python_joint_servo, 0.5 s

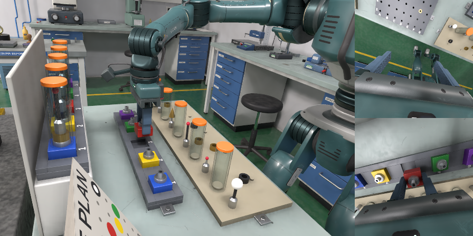R joints 86 35 -100 73 -90 78 -133, 555 -222 918, -1 0 -100, -15 -99 0, 39. L joints -25 130 41 117 126 -81 47, 371 251 1159, 0 0 -100, 0 -100 0, 110. Torso joints 441. Base. Camera 794 304 1213, -49 -76 -42, -86 51 8
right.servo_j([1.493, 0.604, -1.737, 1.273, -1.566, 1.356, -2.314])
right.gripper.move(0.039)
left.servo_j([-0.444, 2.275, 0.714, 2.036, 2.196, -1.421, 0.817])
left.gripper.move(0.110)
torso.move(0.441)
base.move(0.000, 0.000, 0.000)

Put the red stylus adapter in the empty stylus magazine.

right.servo_j([1.466, 0.548, -1.735, 1.186, -1.571, 1.333, -2.342])
right.gripper.move(0.034)
left.servo_j([-0.444, 2.274, 0.714, 2.035, 2.196, -1.421, 0.816])
